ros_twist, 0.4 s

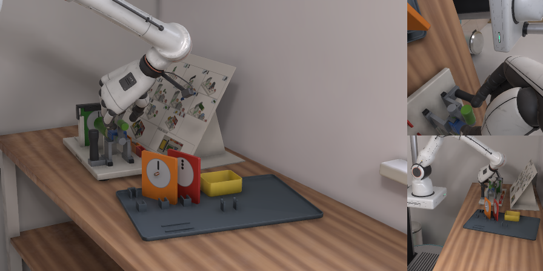R 552 99 978, 19 70 -69, -96 -3 -29, 21, tips 21 37 176, 22 96 178, 9 62 102, -14 57 92, -31 56 82. Base. Camera 9 -1522 1450, 42 86 -29, 90 -43 2

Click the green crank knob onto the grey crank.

twist: {linear: {x: 0.001, y: 0.005, z: 0.036}, angular: {x: -0.22, y: -0.07, z: 0.51}}
gripper: {position: 0.038}
thumb: {thumb_x: 0.000, thumb_y: -0.017, thumb_z: -0.001}
index: {index_x: 0.000, index_y: 0.015, index_z: 0.000}
middle: {middle_x: 0.000, middle_y: 0.000, middle_z: 0.005}
ring: {ring_x: 0.000, ring_y: 0.000, ring_z: 0.000}
little: {little_x: 0.000, little_y: -0.002, little_z: 0.005}
cmd_vel: {linear: {x: 0.000, y: 0.000}, angular: {z: 0.000}}
